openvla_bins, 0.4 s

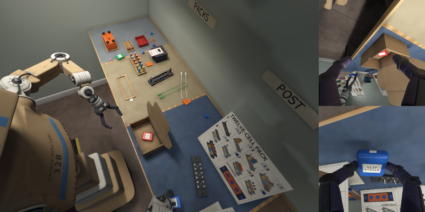R 72 493 806, 34 42 84, -14 -86 49, 51, tips 0 -34 146, 0 34 146. L -266 87 957, 49 68 55, 52 -73 44, 84, tips 0 51 146, 0 -50 147. Base. Camera 1869, 3 -50 -86

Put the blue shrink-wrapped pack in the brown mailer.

90 99 115 132 111 91 73 128 128 128 128 128 128 128 128 128 128 128 128 169 128 128 128 128 128 128 128 128 128
